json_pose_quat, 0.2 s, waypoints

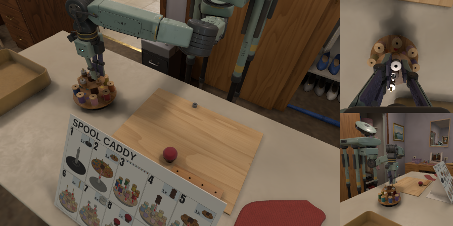R 697 -252 154, 0 0 -100, 99 12 0, 18. Base. Camera 1168 325 709, -60 -32 -73, -52 85 5
{"arm": {"position": [0.697, -0.252, 0.154], "rotation": [0.000, 0.663, 0.749, 0.000], "gripper": 0.018}, "base": [0.000, 0.000, 0.000]}

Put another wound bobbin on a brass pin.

{"arm": {"position": [0.697, -0.252, 0.150], "gripper": 0.011}}
